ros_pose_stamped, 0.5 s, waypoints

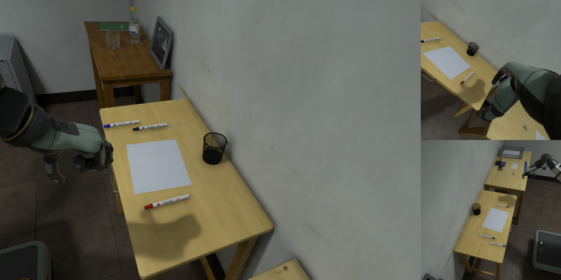R 537 -209 333, 0 0 -100, 99 14 0, 45, tips 15 5 123, 15 86 121, 6 43 74, -10 40 66. Camera 564 -604 731, 40 66 -64, 90 -41 13
pose: {position: {x: 0.5372, y: -0.2086, z: 0.3329}, orientation: {x: 0.656, y: 0.755, z: -0.002, w: 0.001}}
gripper: {position: 0.0452}
thumb: {thumb_x: 0.0154, thumb_y: 0.0046, thumb_z: 0.1228}
index: {index_x: 0.0152, index_y: 0.0863, index_z: 0.1209}
middle: {middle_x: 0.0060, middle_y: 0.0433, middle_z: 0.0742}
ring: {ring_x: -0.0101, ring_y: 0.0399, ring_z: 0.0663}

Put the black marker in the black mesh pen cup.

pose: {position: {x: 0.6059, y: -0.1017, z: 0.2769}, orientation: {x: 0.557, y: 0.831, z: 0.001, w: -0.002}}
gripper: {position: 0.0201}
thumb: {thumb_x: 0.0166, thumb_y: 0.0241, thumb_z: 0.1065}
index: {index_x: 0.0161, index_y: 0.0739, index_z: 0.1077}
middle: {middle_x: 0.0060, middle_y: 0.0433, middle_z: 0.0741}
ring: {ring_x: -0.0101, ring_y: 0.0399, ring_z: 0.0662}
